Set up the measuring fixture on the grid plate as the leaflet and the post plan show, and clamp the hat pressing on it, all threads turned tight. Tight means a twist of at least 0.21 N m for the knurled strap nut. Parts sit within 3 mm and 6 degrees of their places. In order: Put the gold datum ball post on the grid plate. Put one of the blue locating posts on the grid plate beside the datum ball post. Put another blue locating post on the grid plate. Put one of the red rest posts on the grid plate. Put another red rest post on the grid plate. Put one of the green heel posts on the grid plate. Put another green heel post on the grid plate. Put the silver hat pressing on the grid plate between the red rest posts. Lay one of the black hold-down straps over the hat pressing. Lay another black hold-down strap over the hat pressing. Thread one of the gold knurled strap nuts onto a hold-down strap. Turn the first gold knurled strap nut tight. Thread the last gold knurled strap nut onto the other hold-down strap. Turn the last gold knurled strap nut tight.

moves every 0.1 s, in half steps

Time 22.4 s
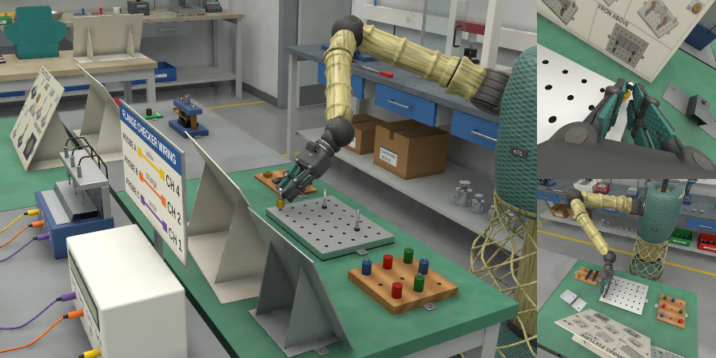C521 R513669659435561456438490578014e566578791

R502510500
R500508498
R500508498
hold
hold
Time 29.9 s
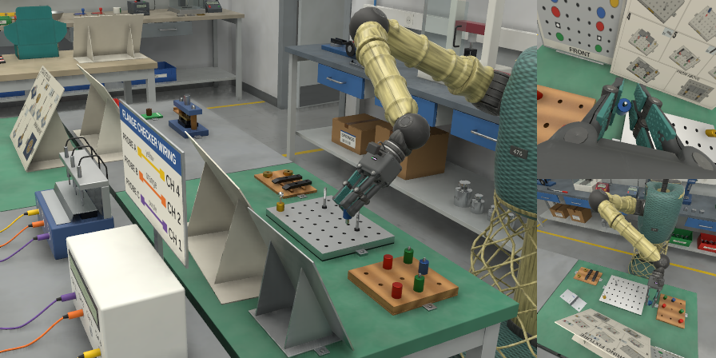C521 R546647594433565464453500589020e572564725

R457500598
R458500600
R456500600
R455500598
R457502598
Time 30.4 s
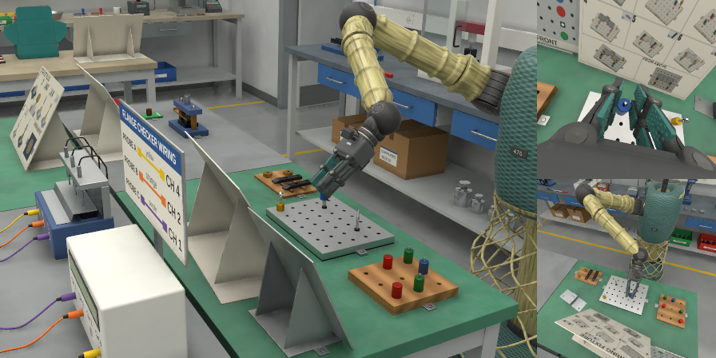C521 R534647621433565465454500589020e568563753

R457502598500500500500
R459508596
R461528591
R465548579
R476566551
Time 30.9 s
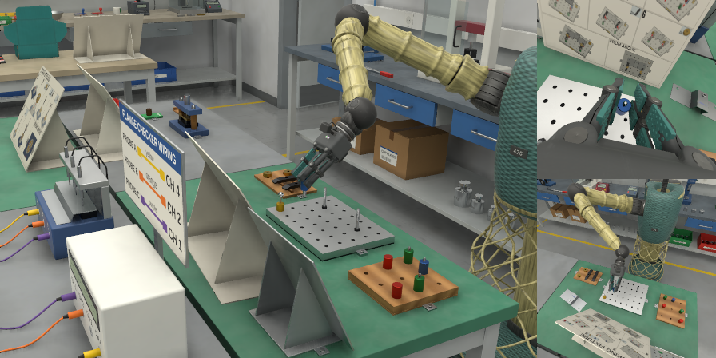C521 R523653647433565464453500588020e567569778

R489572526
R497558510
R500536502
R502516500
hold
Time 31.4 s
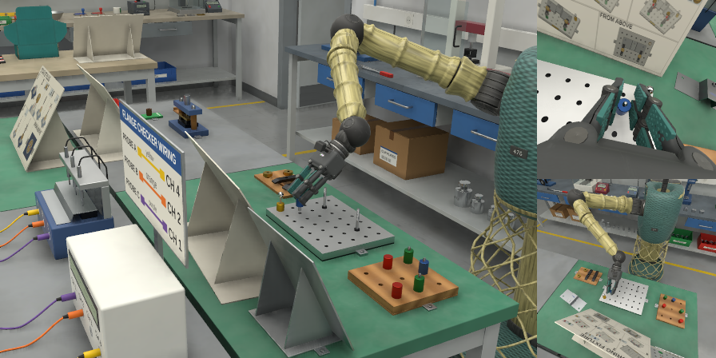C521 R521666650433565465454500589020e565576779

hold
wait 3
R502502500
R502508500
R502510500
R500510500
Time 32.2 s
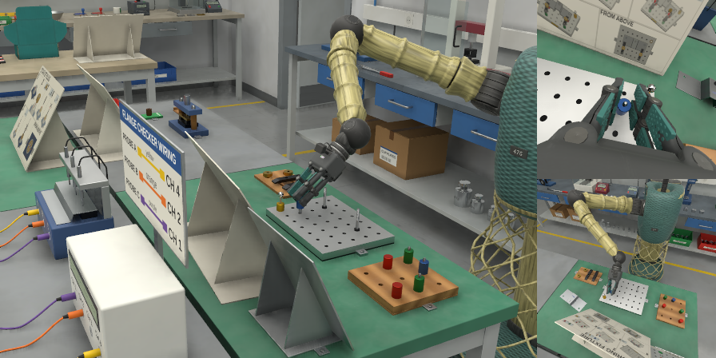C521 R522668650433565465453500589020e564577779

R500508500
R500508500
R502508498
R502508498
R500510500
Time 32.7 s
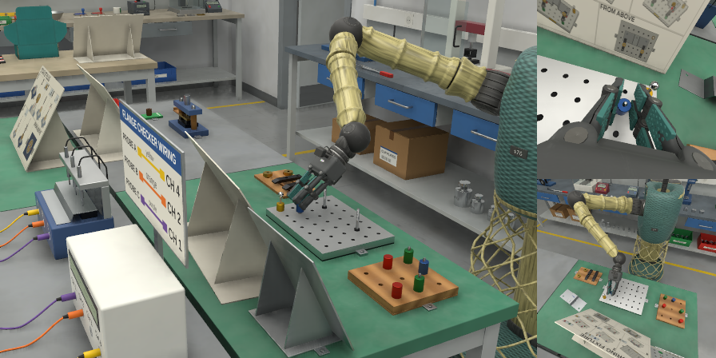C521 R521670650433565465454500589020e564578778

R500510500
hold
hold
hold
R502500500500500500512
hold
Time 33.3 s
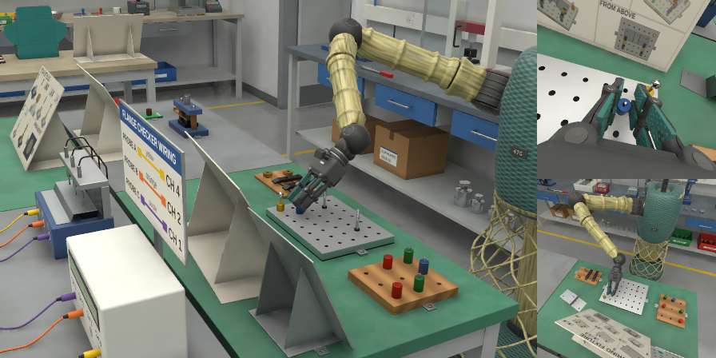C521 R521672650433565465453500589020e563579778

hold
hold
R500492500
R500480500
R506458497
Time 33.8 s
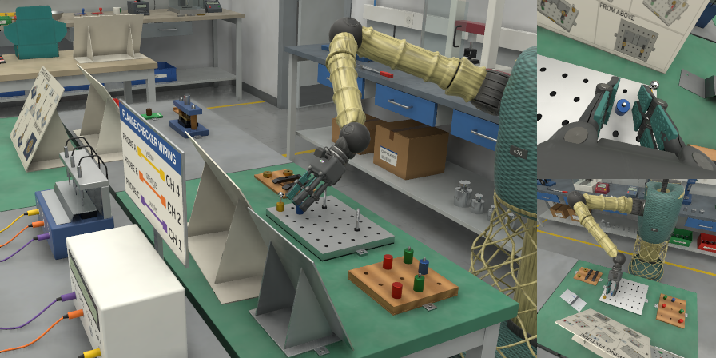C521 R521670650433565465453500589033e564578779

R514432496
R532422482500500500507
R554434459
R569458437
R574482425
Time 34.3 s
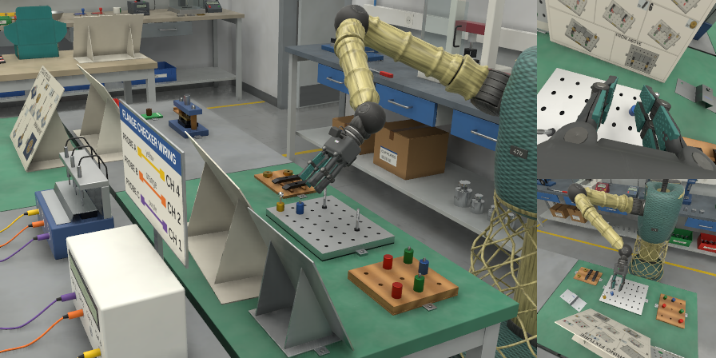C521 R532654642433565464453500588040e567567773

R573494421
R573500419
R575500418
R575500418
R577498418
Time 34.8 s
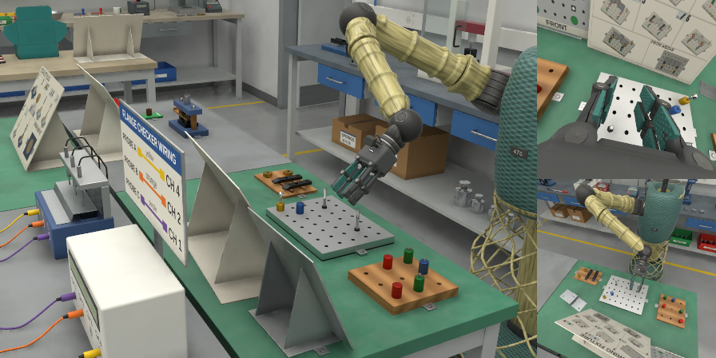C521 R552653620433565465454500589040e569563747

R577500418
R575500418
R573500421
R575498418500500500500
R575498420
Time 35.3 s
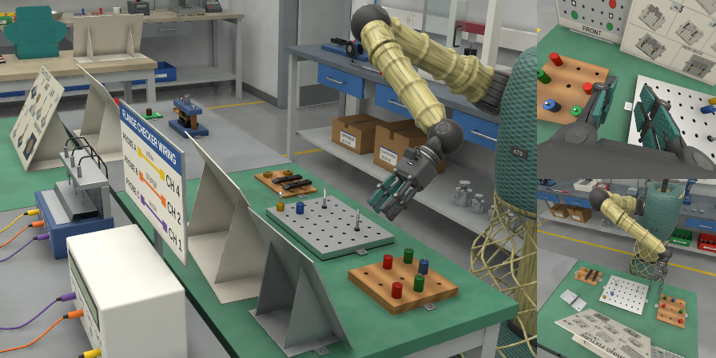C521 R573653597433565465454500589040e575562720

R575500418
R573502419
R567510421
R558522429
R540530445
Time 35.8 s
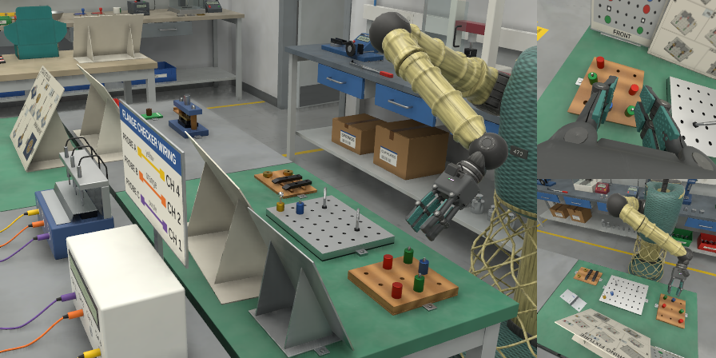C521 R591655576433565465454500589040e585565695

R517530470
R501520488
hold
R500502500
hold
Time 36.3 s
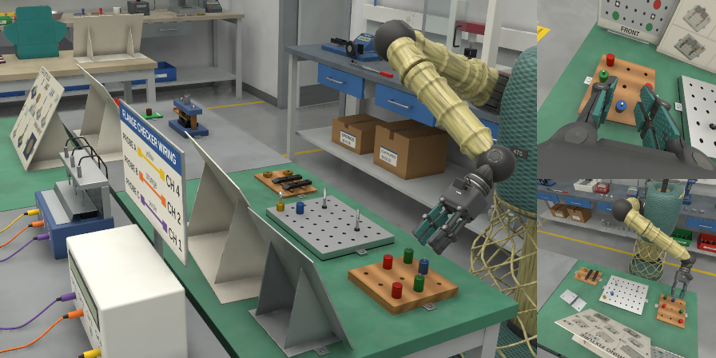C521 R593660571433565465454500589040e587569690

hold
R496510498
R494522497
R489538493
R487546492
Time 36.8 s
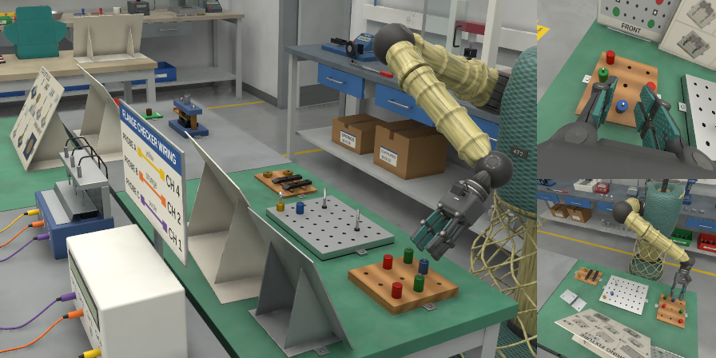C521 R592665570433565465454500589040e586572689

R489542495
R496530497
hold
R500504500
hold
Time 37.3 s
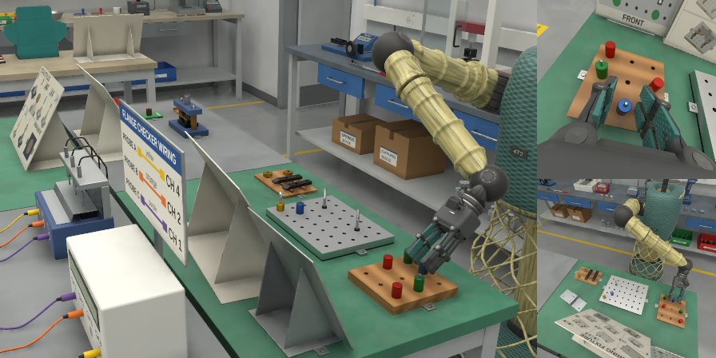C521 R590671570433565465454500589040e585576687

R500500502500500500460
hold
hold
hold
hold
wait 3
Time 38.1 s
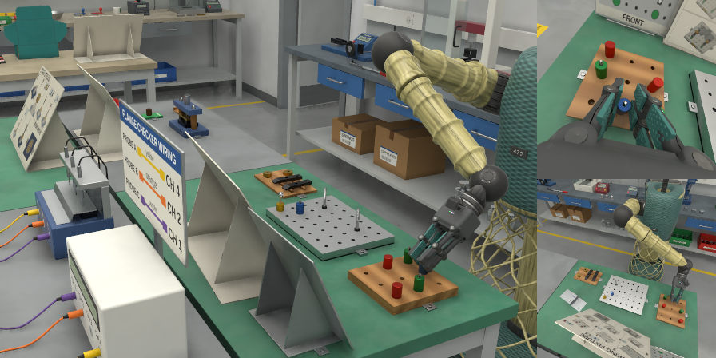C521 R590671570433565464454500589020e585576687

R500488500
R500472500
R498448502
R495430505
R480418519
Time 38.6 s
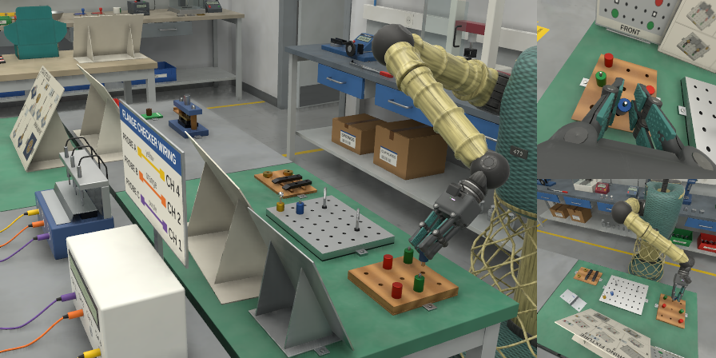C521 R590661570433565464453500589020e586570691

R460418535
R440434552
R427460565
R422484570
R420494570
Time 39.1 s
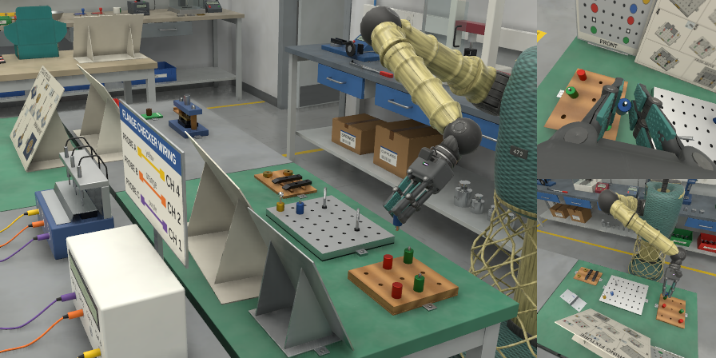C521 R573647585433565464453500588020e579562711

R420500572
R418502574
R418502572
R420508572
R426526567
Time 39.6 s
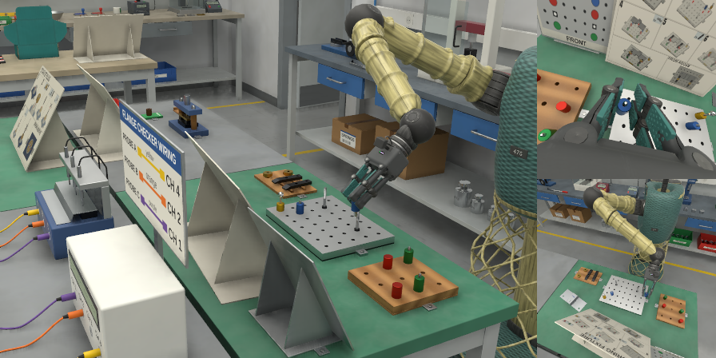C521 R551648605433565465453500589020e570563735

R435546558
R454566540
R476574521
R493558507
R500538502
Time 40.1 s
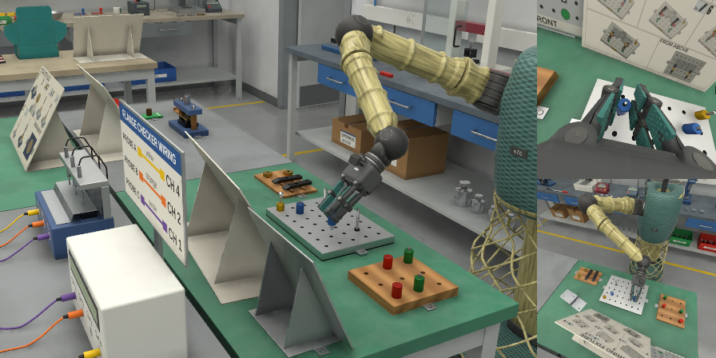C521 R540664615433565465454500589020e565573742

R502516502
hold
hold
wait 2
R500500498
R500504498
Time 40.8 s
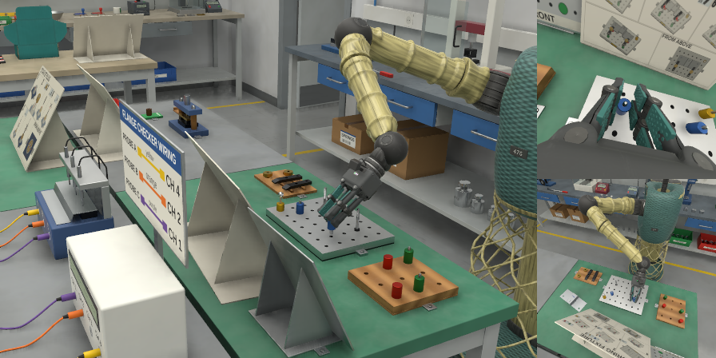C521 R540666615433565465454500589020e565574742

R502508498
R502510500
R502510500
R500510500
R500508500
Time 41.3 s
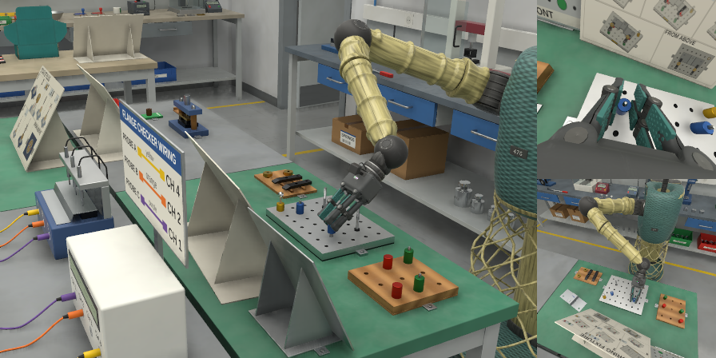C521 R541669615433565465454500589020e564575741

R500508500
R502510500
R502510500
R500510500
R500506500
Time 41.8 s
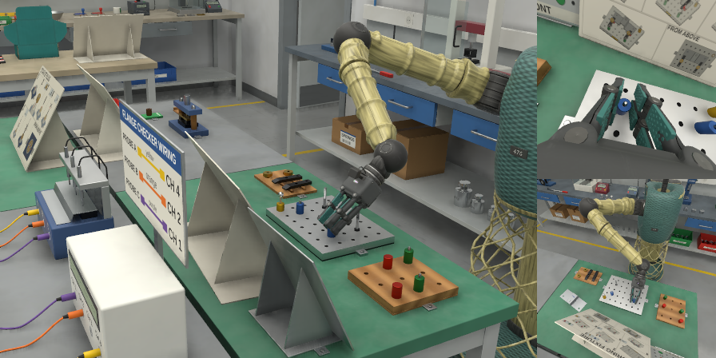C521 R541671615433565465454500589020e564577740

hold
hold
R500502498500500500512
hold
hold
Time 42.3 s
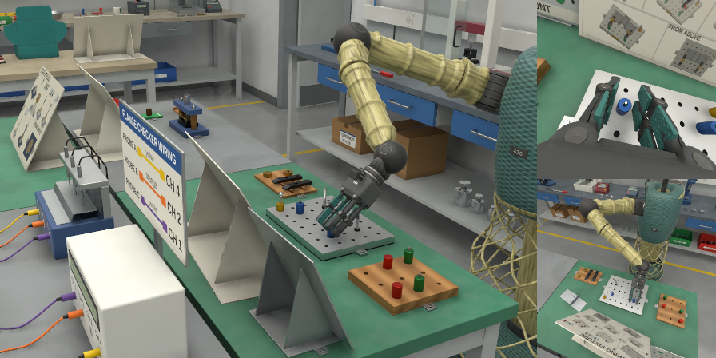C521 R540672614433565465454500589033e564577740

hold
R502492502
R502482500
R504464500
R508442501
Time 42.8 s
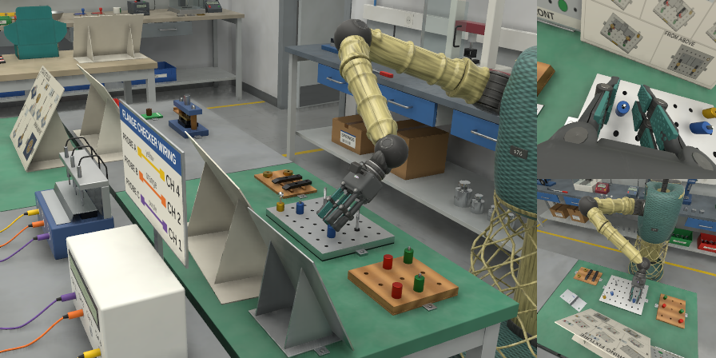C521 R541666615433565465454500589033e564575741

R523430489
R543434469
R558452447500500500507
R564474432
R566488426
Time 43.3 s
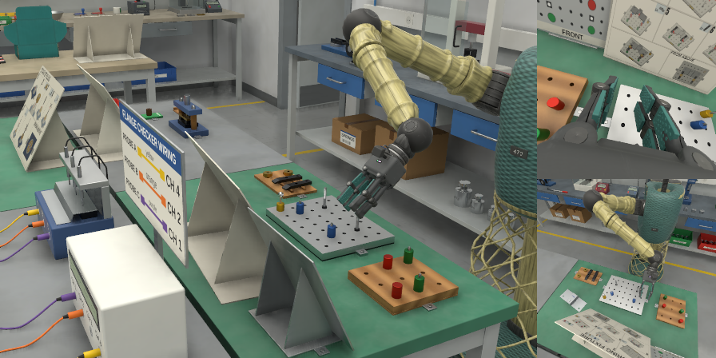C521 R554653602433565464454500589040e569566733

R567496423500500502500
R567500423
R565504424
R558512429
R547524436
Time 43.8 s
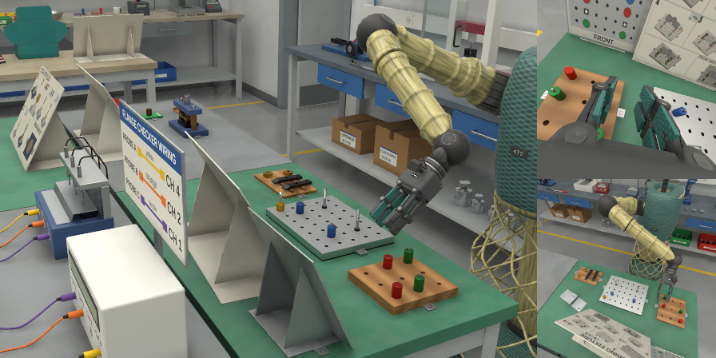C521 R571655582432564465454500589040e577567709

R530530452
R511528474
R501518492
R498506498
hold
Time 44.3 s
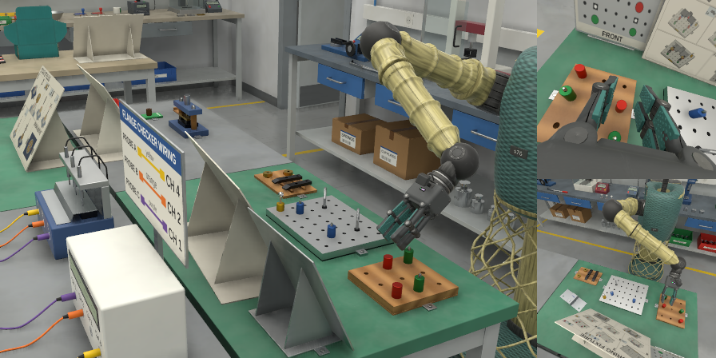C521 R573660576432564464454500589040e579571701

hold
hold
R498510498
R494522497
R489538493
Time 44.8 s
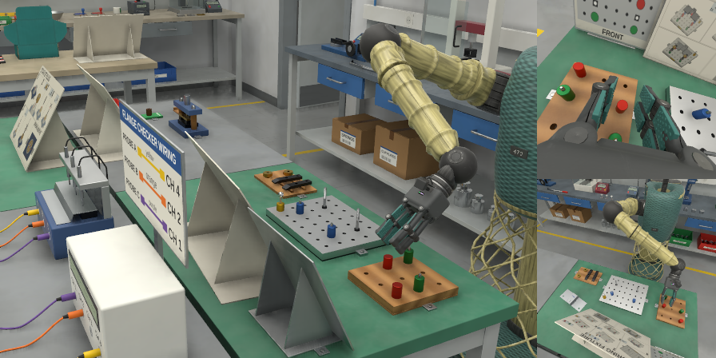C521 R573663576432564464454500589040e579573700

R485548494
R489542495
R496528497
R500512498
hold
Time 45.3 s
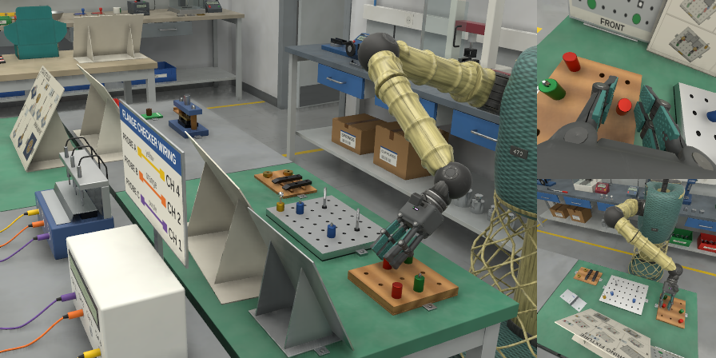C521 R570671575432564464454500589040e578579698

hold
R500500500500500500461
hold
hold
hold
hold
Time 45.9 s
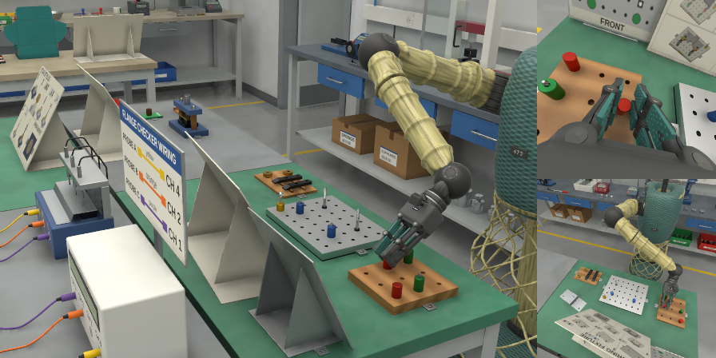C521 R570672575432564464454500589020e578579698

hold
R502486500
R500472500
R500450504
R497432508
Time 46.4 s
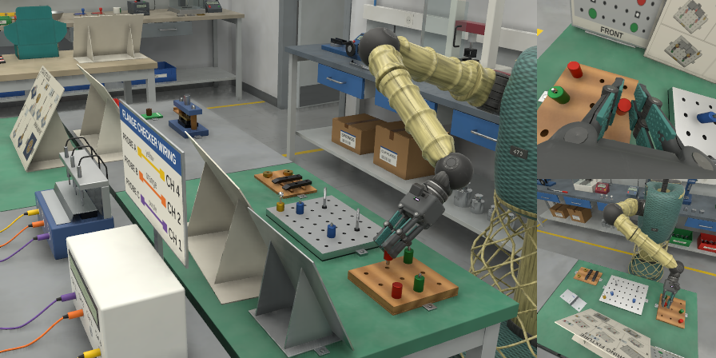C521 R570664575432564464453500588020e578575700

R487420526
R475418545
R466434569
R458460584
R453482592
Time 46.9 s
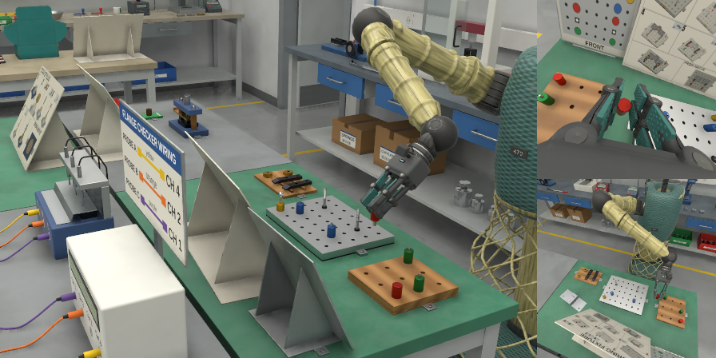C521 R562647592432564464453500588020e575564718

R451496595
R451500597
R451500597
R451500597
R451500597
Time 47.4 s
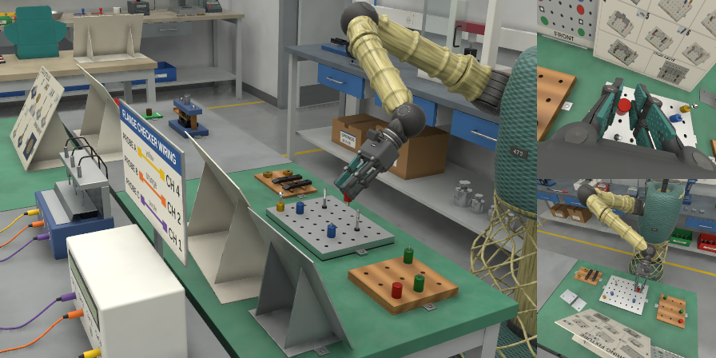C521 R549647619432564464453500588020e569563746

R453500596500500500500
R453500594
R451502595
R453510592
R456528586
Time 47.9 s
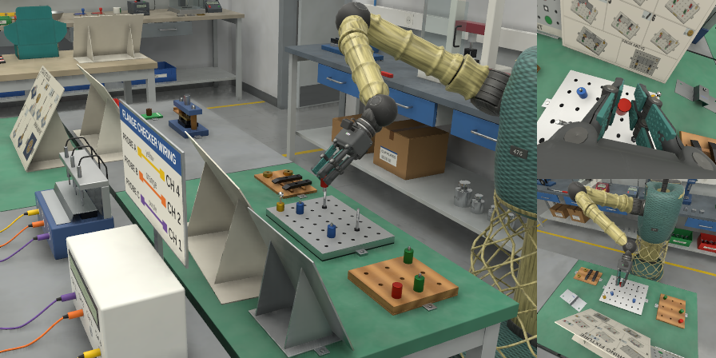C521 R536649645432564464453500588020e568566775

R461548577
R474566551
R485572528
R495556509
R500534500
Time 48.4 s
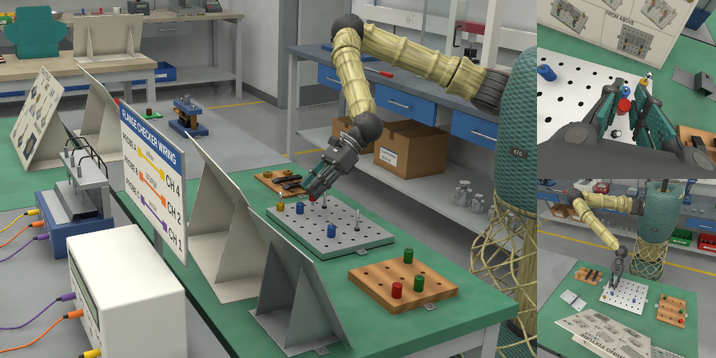C521 R530665655432564464453500588020e566576785

R502516500
hold
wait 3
R502500500
R500504500
R500508498
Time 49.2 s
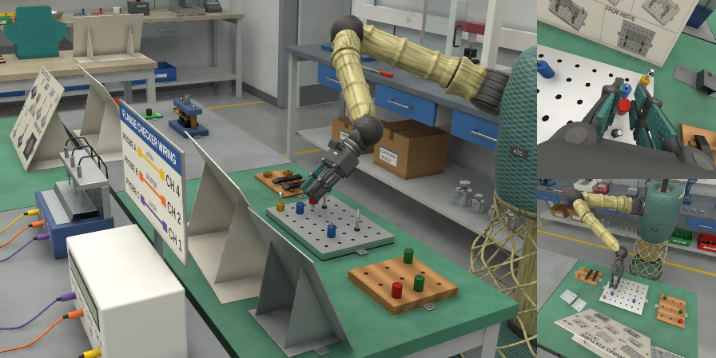C521 R531666655432564464453500588020e565577785

R500510498
R502510500
R502510500
R500510500
R500510498
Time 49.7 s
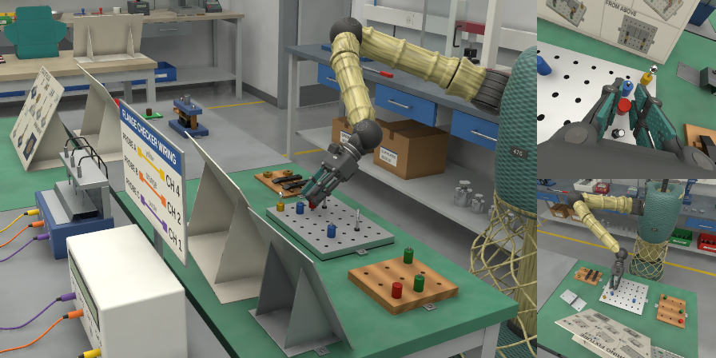C521 R530670655432564464453500588020e564579784

R502508498
R502508500
R502510500
hold
hold
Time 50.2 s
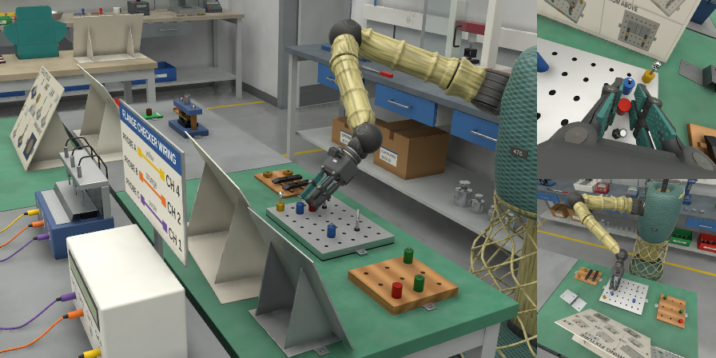C521 R531672655432564464453500588020e564580783

R500502500500500500512
hold
hold
hold
R502496500
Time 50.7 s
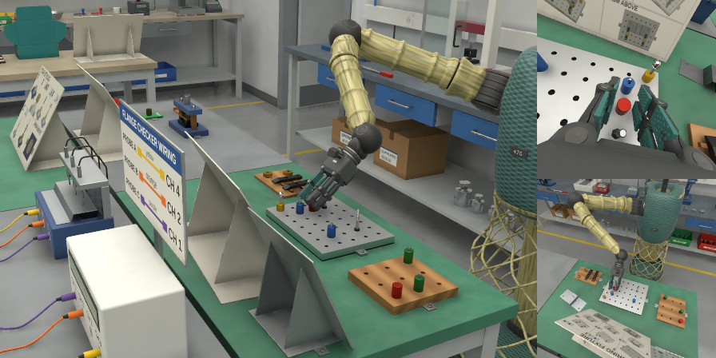C521 R530672655432564464453500588033e564580783

R502486498
R502470498
R508444497
R515424490500500500507
R528428462
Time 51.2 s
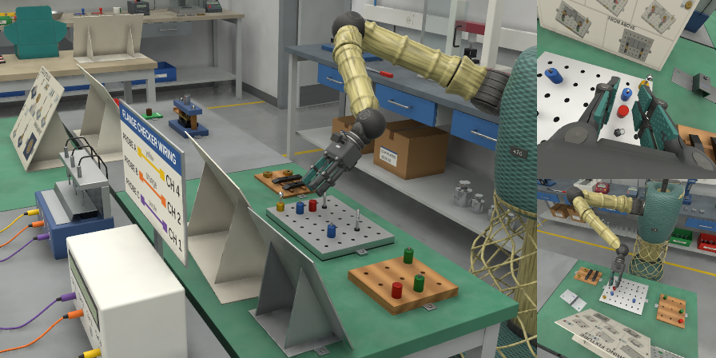C521 R533659653432564464453500588036e566574785

R540446431
R543470408
R542488400500500502500
R540496398
R540500398
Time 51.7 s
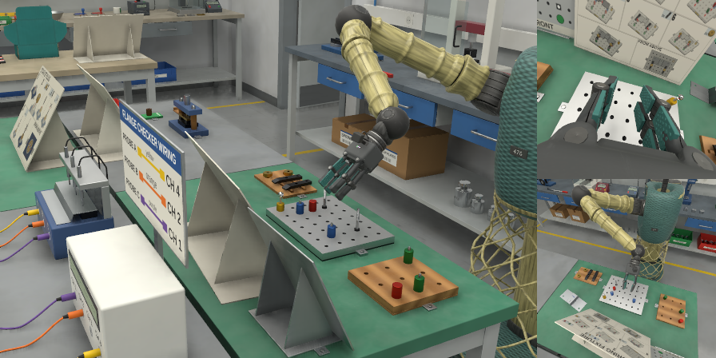C521 R544653628432564464454500589040e566567760

R542500398
R542500398498500502500
R542498398
R540500400
R540498400
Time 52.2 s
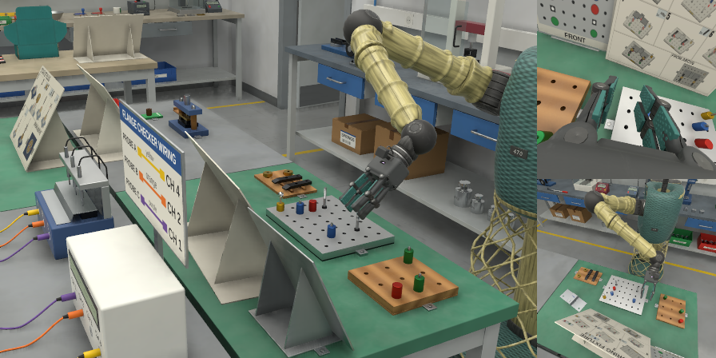C521 R555653599431563464454500589040e570567730

R540500400
R540500398
R540498398498500502500
R540498400
R542500398
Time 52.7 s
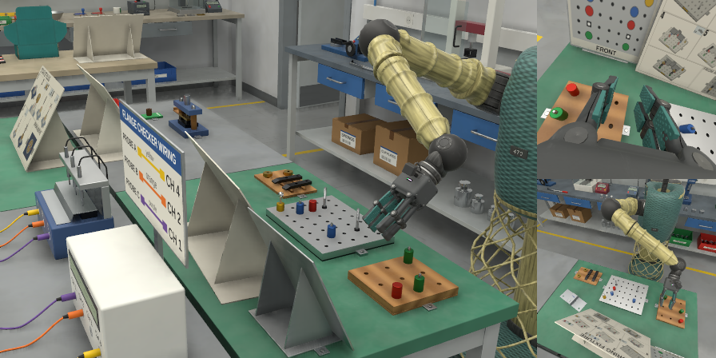C521 R566653572431562464454500589040e578570703

R540502396
R538506401
R531516410
R521524421498498502500
R508530451
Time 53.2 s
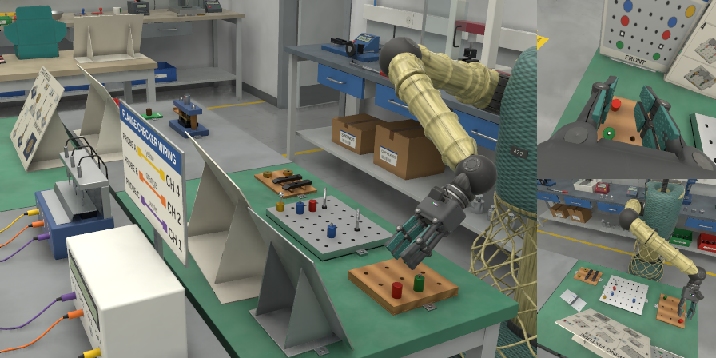C521 R574657547430562464454500589040e590579680

R499526478
R495514495
hold
R500500500
hold
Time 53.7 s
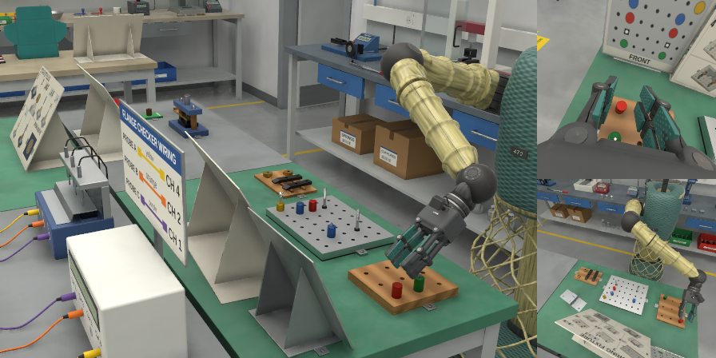C521 R573660545430562463453500588040e591582677

R498502500
R496510498
R494520497
R491536493
R489546493
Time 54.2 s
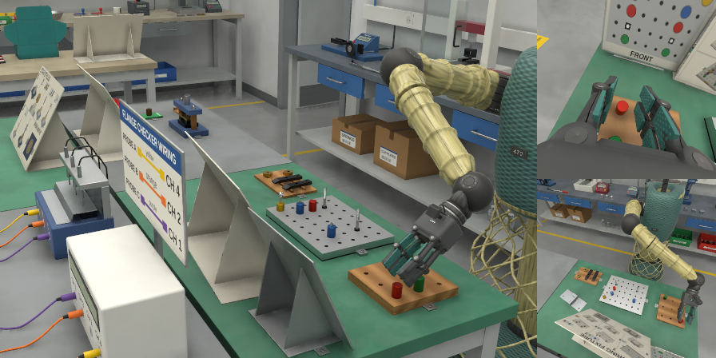C521 R572666544430562463453500588040e590585676

R491542495
R494528497
R498512500
hold
R500500500
R500500500500500500460
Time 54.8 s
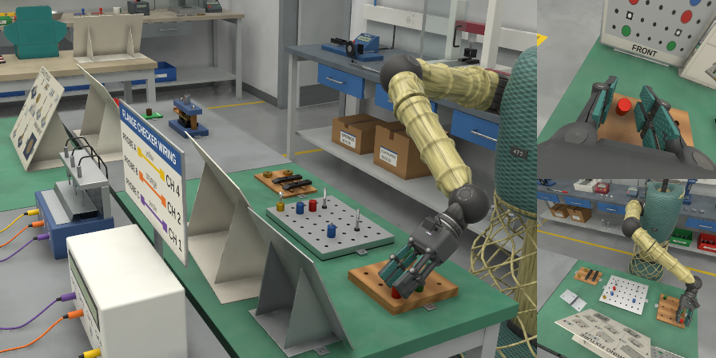C521 R571671544430562463453500588040e590589675

hold
hold
hold
hold
hold
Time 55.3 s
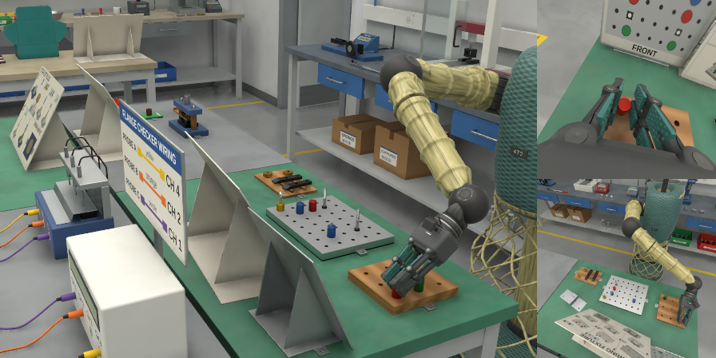C521 R570671544430562463453500588020e590589675

R500486500
R500470500
R500448504
R499432510
R493420527
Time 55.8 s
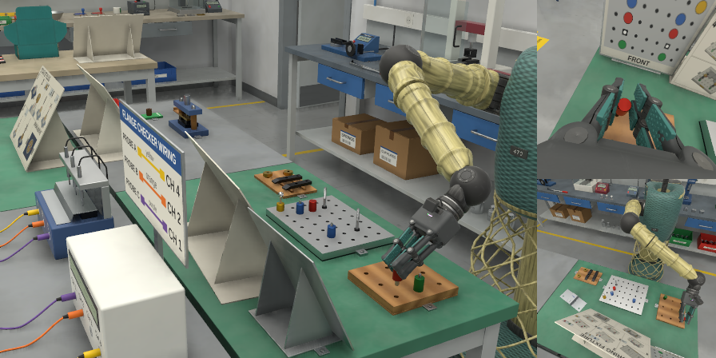C521 R570659545430561463453500588020e590583677

R486418550
R477434575
R473460594
R470484602
R470496604
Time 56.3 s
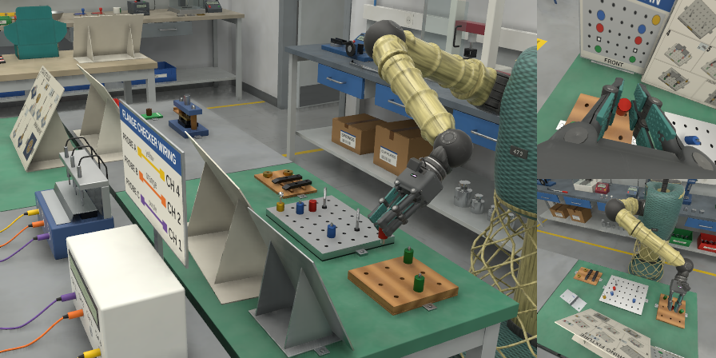C521 R564647568430561463453500588020e581570698

R470500604
R471500606
R469502609
R469502607
R471504606
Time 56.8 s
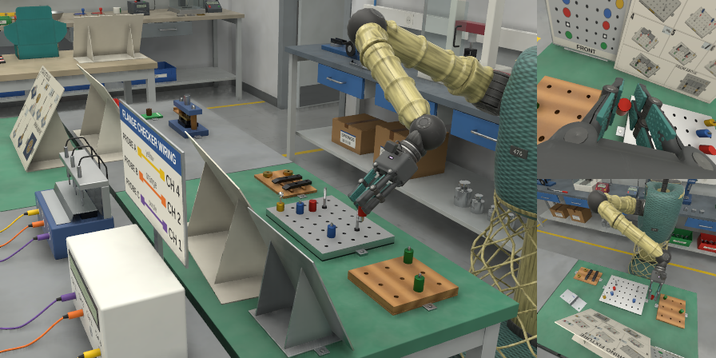C521 R556647597430561463453500588020e572565724

R470510604
R472530598
R476550585
R483568558
R492574531
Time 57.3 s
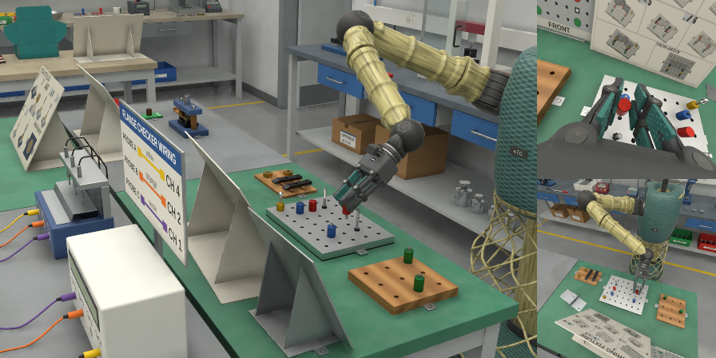C521 R550659619430562463453500588020e566569745

R497560510
R500538502
R500516500
hold
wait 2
R502500500
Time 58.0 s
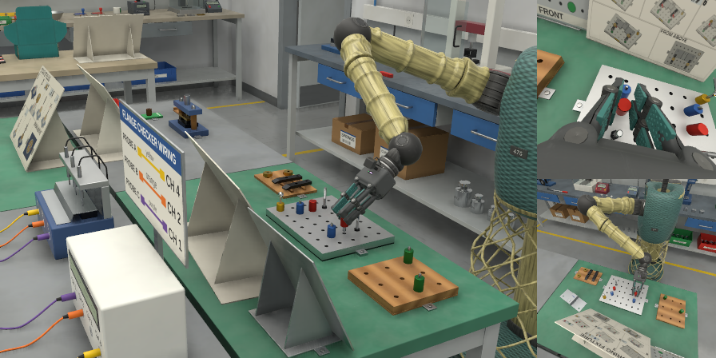C521 R549666619430562463453500588020e564574744

R502506500
R502510500
R500510500
R500508500
R500508500
